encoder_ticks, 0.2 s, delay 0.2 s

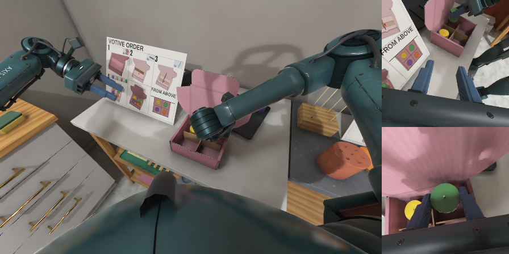R joints 96 28 -116 124 -130 98 135, 439 -161 107, 57 -39 -73, -57 -82 0, 46. L joints 75 38 -64 59 -54 92 -82, 546 170 212, -21 -79 -57, -97 25 0, 40. Torso joints 430. Base. Head -9 49. Camera 106 -12 505, 65 -10 -76, -16 -99 0
3141,2362,723,3453,563,3159,3589,46,2899,2479,1323,2722,1435,3098,1117,40,430,0,0,2048,1945,2607

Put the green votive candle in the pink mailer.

3074,2333,668,3401,489,3123,3627,40,2898,2480,1323,2722,1435,3097,1116,40,431,0,0,2048,1945,2607
